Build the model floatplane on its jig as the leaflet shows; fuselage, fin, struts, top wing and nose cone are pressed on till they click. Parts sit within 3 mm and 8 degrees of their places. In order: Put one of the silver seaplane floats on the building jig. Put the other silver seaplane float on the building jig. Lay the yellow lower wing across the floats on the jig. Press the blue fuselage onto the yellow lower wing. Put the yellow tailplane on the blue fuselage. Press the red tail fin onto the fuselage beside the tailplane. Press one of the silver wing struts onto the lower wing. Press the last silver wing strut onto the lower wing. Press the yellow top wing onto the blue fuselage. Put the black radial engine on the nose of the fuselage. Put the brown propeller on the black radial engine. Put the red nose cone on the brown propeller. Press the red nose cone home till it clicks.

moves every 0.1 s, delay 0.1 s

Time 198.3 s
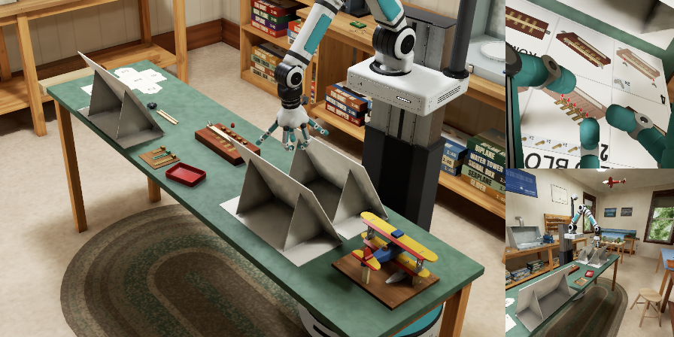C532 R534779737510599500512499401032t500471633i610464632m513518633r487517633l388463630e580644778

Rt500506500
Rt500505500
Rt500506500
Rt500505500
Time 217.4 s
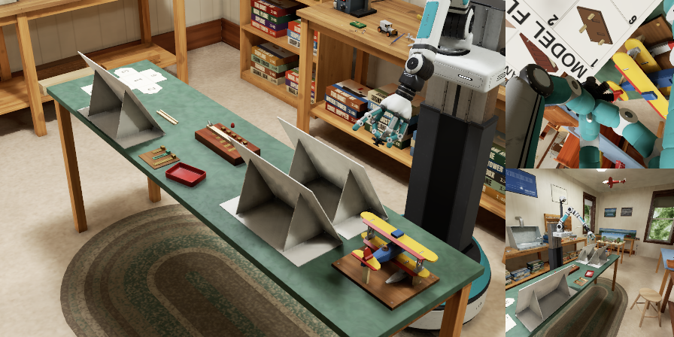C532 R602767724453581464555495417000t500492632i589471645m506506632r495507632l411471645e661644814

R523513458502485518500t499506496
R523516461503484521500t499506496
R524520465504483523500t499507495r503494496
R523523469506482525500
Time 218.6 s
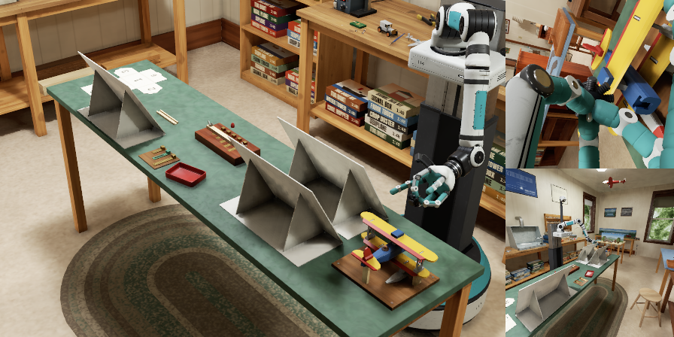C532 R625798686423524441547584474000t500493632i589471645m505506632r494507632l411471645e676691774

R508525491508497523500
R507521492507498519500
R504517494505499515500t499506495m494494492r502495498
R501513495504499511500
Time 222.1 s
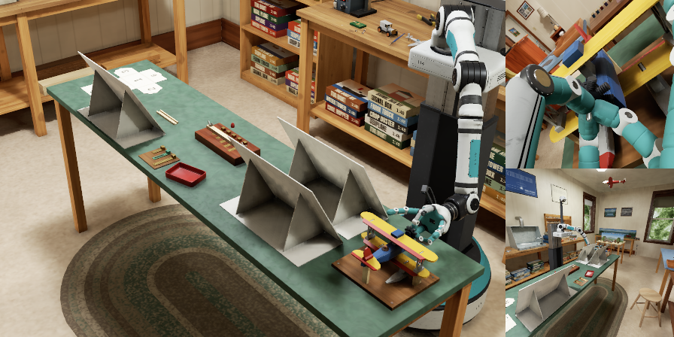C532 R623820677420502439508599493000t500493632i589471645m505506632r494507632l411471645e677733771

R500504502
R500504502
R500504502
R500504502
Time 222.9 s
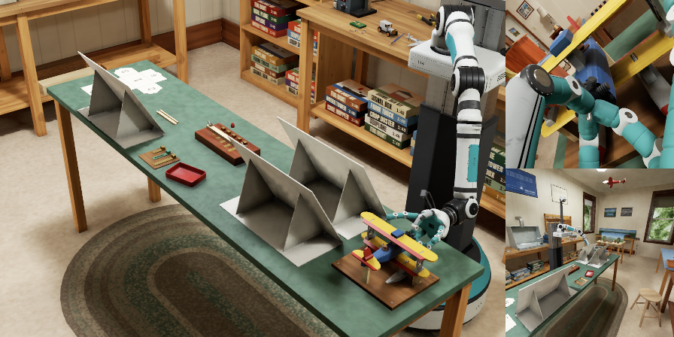C532 R623824677420502439508599493000t500493632i589471645m505506632r494507632l411471645e677739772

R501503501
hold
hold
hold
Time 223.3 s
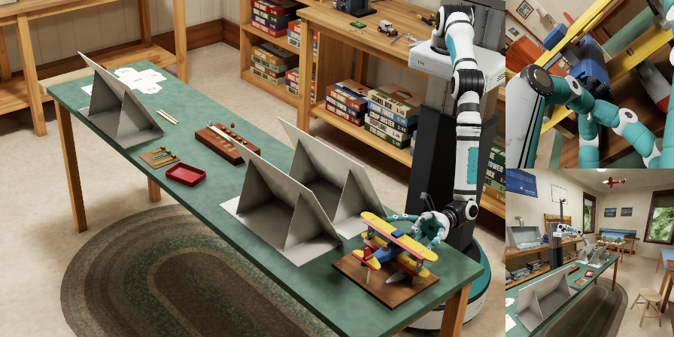C532 R623826677420502439508599493000t500493632i589471645m505506632r494507632l411471645e677741773

R500498502t499505496m495495494r500497500
R501498502t500502499m498498498r500499500
R501499502t500499500m500501500r500501500
R501499503
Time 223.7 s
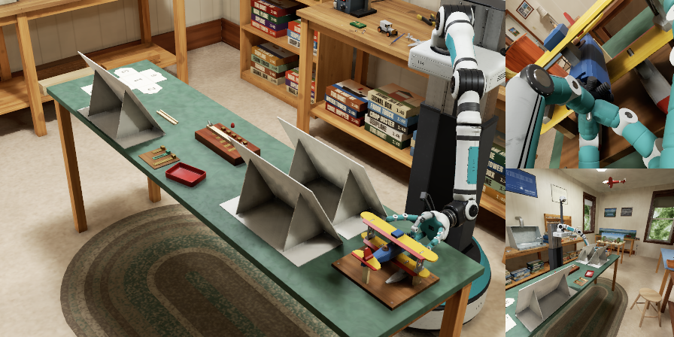C532 R623826677420502439508599493001t500492633i589471645m505506633r494507633l411471645e677741773

R501499503t500499499m500501499r500501499
Rt500499499m501501499r499501499
R501499502t500497499m502502499r498502499
R503498503t500493500i508497496m504505500r495506500l492497496
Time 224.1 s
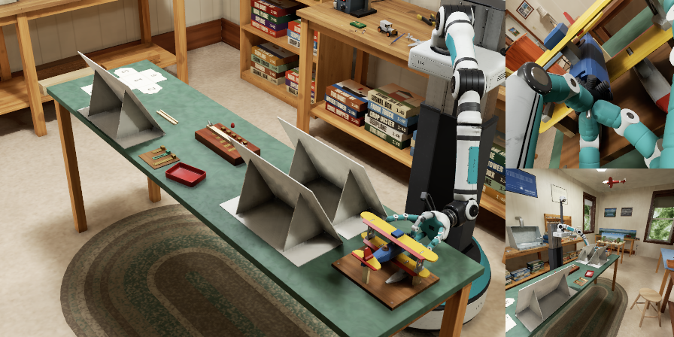C532 R624826677421502439508599493004t500490633i589471645m506508633r494508632l411471645e677741773

R508498508t500491500i515495491m505508500r494508500l484495491
R513498512t500492500i516495490r496506501l484495491
R514498513499501499500t500496500i514496490l486496490
R511495511498501497500i509497493l491497492
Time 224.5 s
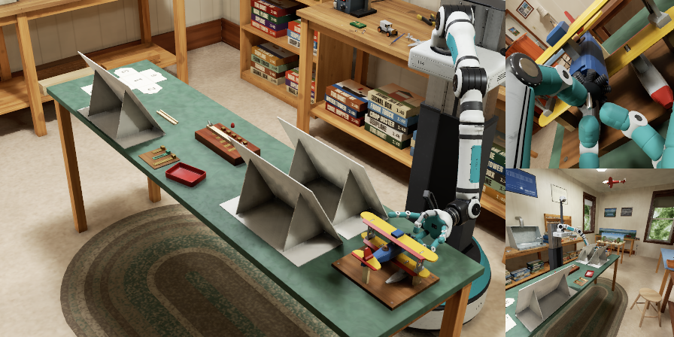C532 R627826680421502439508599493021t500481632i601467638m511514632r488515632l398467638e679738772

R504490509497500493500i507498494l496499496
R498483506494500488500l495498495
R492476506491502482500l494498495
R488471506489503477500
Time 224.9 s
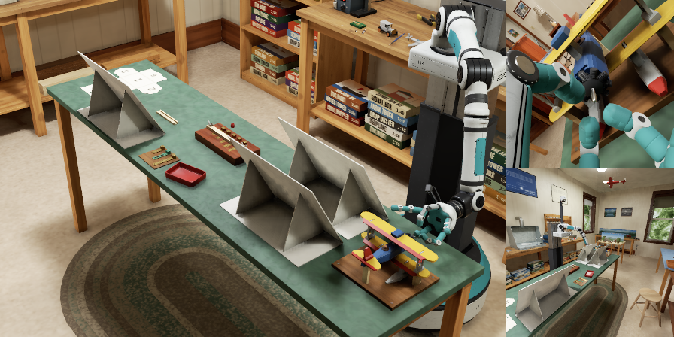C532 R629822683421507439518598487024t500480632i611464630m512516632r488516633l393465635e680728770

R485467506488505474500
R484465507487506473500l496499496
R484464506487507473500
R482464506488509472500
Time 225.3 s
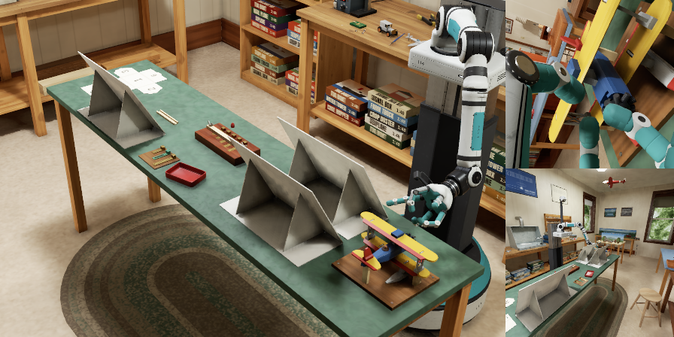C532 R624810686423526441551580469024t500480632i612464629m512516632r488516633l389464631e676704771

R482464506488511472500l497499497
R481464507488512473500
R480465510489513474500
R479466514490514474500
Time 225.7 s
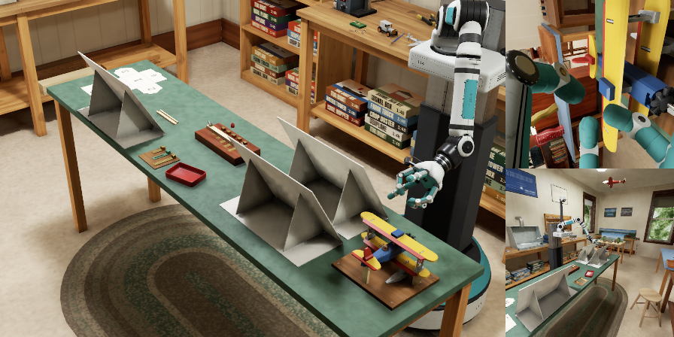C532 R616795688429546446571547447024t500480632i612464629m512516632r488516633l389464631e669682778

R478467518490516474500l498499498
R476469522491517475500
R474471527492517477500
R472474531493517478500l500500499
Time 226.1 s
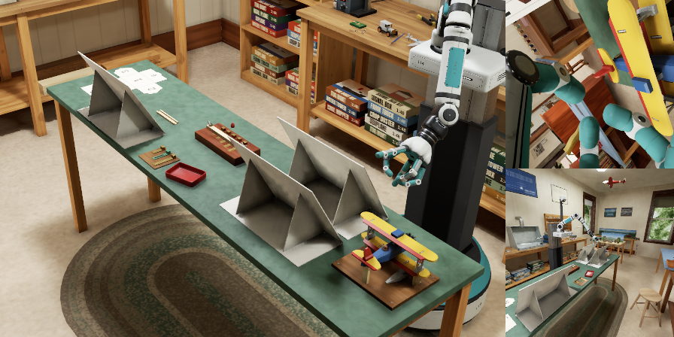C532 R607782695439564453567510426024t500480632i612464629m512516632r488516633l387463629e663665790

R474479533495516480500
R476483533496514484500
R479488532497512487500
R481491529498510489500l498499498
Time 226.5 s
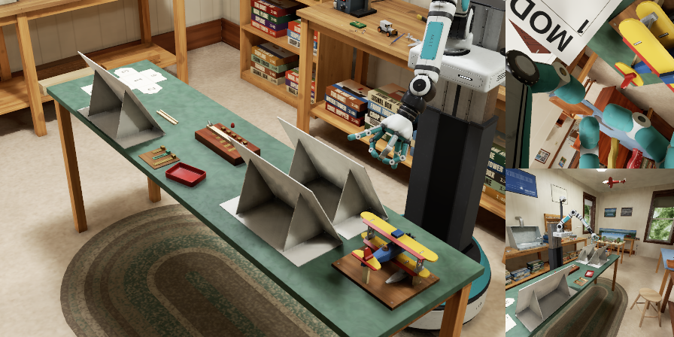C532 R596772708449576460546485413024t500480632i612464629m512516632r488516633l390464632e657654802

R485493526499508492500l498499498
R488495521499506494500
R493498513500504497500l496499496
hold
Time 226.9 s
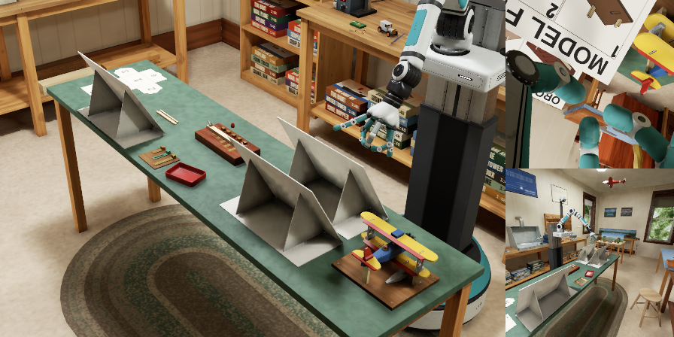C532 R590769719455582464533478408024t500480632i612464629m512516632r488516633l391464633e654650808

R500499501
hold
hold
B500497500
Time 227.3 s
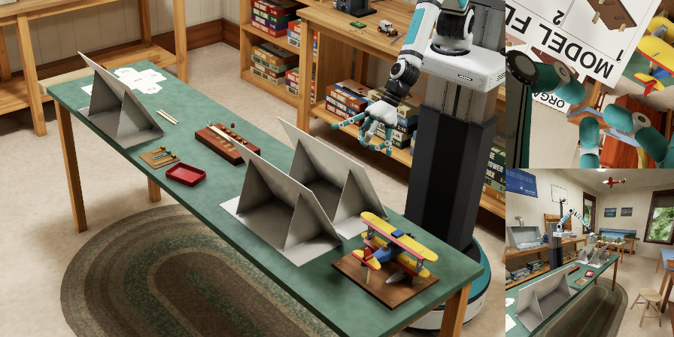C532 R589769720455582465531478408024t500480632i612464629m512516632r488516633l391465633e654650809

B501492500
B502486500
B502480500
B502474501
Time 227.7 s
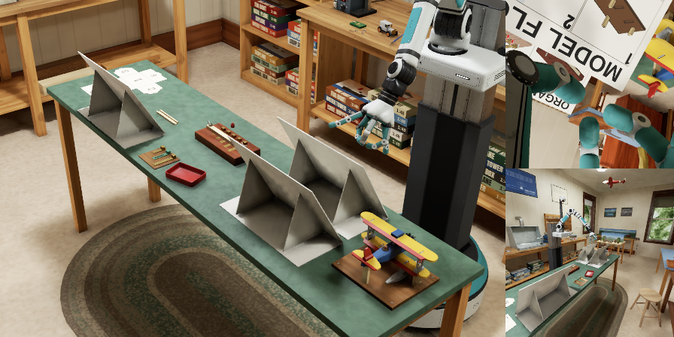C532 R586769723454582465531478408024t500480632i612464629m512516632r488516633l391465633e652650811

B503469501
B504464501
R496501501500500499500 B505459501
R496502500 B505454501
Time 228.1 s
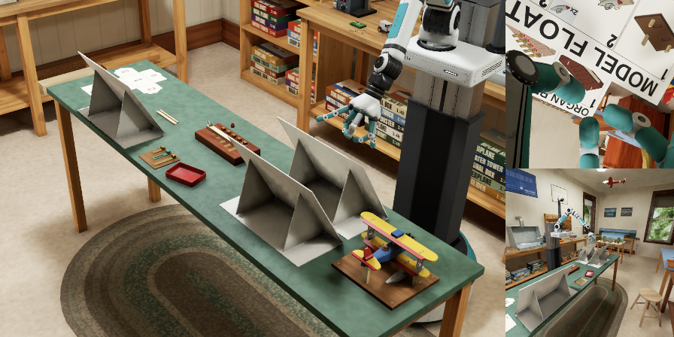C532 R576769732454582465532478408024t500480632i612464629m512516632r488516633l391465633e642650820

B505450500
B504446500
B504442499
B504438499
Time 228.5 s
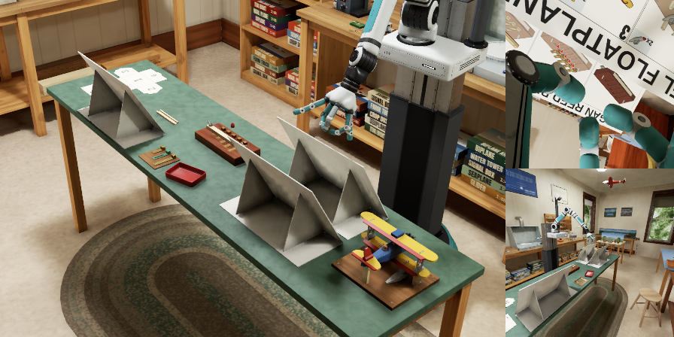C532 R558769746455582465532478408024t500480632i612464629m512516632r488516633l391465633e624650833

B504436500
B505433500
B505431500
B506428500
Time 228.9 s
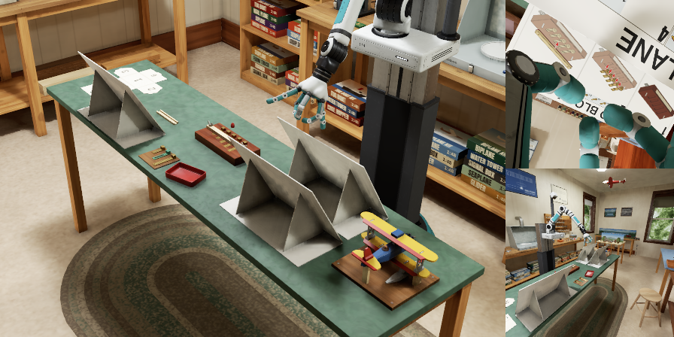C532 R536768765455582464532477408024t500480632i612464629m512516632r488516633l391465633e603650850

B507427499
B509426499
B508427500
R498503496 B507427501
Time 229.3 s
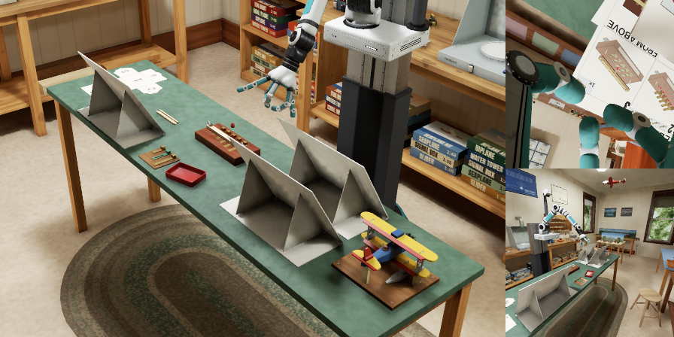C532 R511769785455582465532477408024t500480632i612464629m512516632r488516633l391465633e578651869

B505427501
B505428501
B505430501
B505432501
